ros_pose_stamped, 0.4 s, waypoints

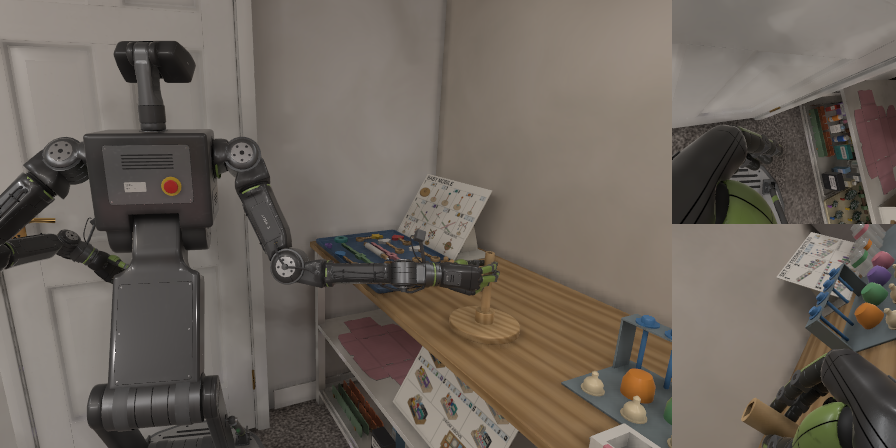R -192 -832 978, 48 -88 -1, -88 -48 -2, 18, tips 15 31 126, 21 63 127, 2 64 128, -10 40 66, -21 39 60. L 202 139 849, -33 -88 -34, -77 5 63, 96, tips 15 12 123, 21 -106 124, 4 -106 125, -13 -107 122, -28 -104 102. Base. Camera -1196 -292 1383, 95 -14 -27, -14 -99 0
right_pose: {position: {x: -0.1915, y: -0.8323, z: 0.9782}, orientation: {x: 0.609, y: -0.368, z: 0.608, w: 0.352}}
right_gripper: {position: 0.0177}
right_thumb: {thumb_x: 0.0149, thumb_y: 0.0307, thumb_z: 0.1255}
right_index: {index_x: 0.0214, index_y: 0.0629, index_z: 0.1266}
right_middle: {middle_x: 0.0022, middle_y: 0.0640, middle_z: 0.1277}
right_ring: {ring_x: -0.0098, ring_y: 0.0399, ring_z: 0.0664}
right_little: {little_x: -0.0213, little_y: 0.0393, little_z: 0.0600}
left_pose: {position: {x: 0.2024, y: 0.1387, z: 0.8487}, orientation: {x: 0.676, y: -0.459, z: 0.135, w: 0.560}}
left_gripper: {position: 0.0960}
left_thumb: {thumb_x: 0.0151, thumb_y: 0.0120, thumb_z: 0.1231}
left_index: {index_x: 0.0211, index_y: -0.1057, index_z: 0.1242}
left_middle: {middle_x: 0.0040, middle_y: -0.1062, middle_z: 0.1253}
left_ring: {ring_x: -0.0125, ring_y: -0.1069, ring_z: 0.1215}
left_little: {little_x: -0.0281, little_y: -0.1044, little_z: 0.1022}
base: {forward: 0.0000, left: 0.0000, turn_left: 0.000}

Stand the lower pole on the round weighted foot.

right_pose: {position: {x: -0.1915, y: -0.8322, z: 0.9787}, orientation: {x: 0.609, y: -0.364, z: 0.609, w: 0.355}}
right_gripper: {position: 0.0274}
right_thumb: {thumb_x: 0.0148, thumb_y: 0.0255, thumb_z: 0.1255}
right_index: {index_x: 0.0205, index_y: 0.0692, index_z: 0.1265}
right_middle: {middle_x: 0.0011, middle_y: 0.0700, middle_z: 0.1275}
right_ring: {ring_x: -0.0098, ring_y: 0.0399, ring_z: 0.0655}
right_little: {little_x: -0.0210, little_y: 0.0393, little_z: 0.0602}
left_pose: {position: {x: 0.2031, y: 0.1382, z: 0.8486}, orientation: {x: 0.676, y: -0.458, z: 0.135, w: 0.560}}
left_thumb: {thumb_x: 0.0150, thumb_y: 0.0120, thumb_z: 0.1231}
left_index: {index_x: 0.0211, index_y: -0.1056, index_z: 0.1242}
left_ring: {ring_x: -0.0126, ring_y: -0.1069, ring_z: 0.1215}
base: {forward: -0.0003, left: -0.0003, turn_left: 0.000}
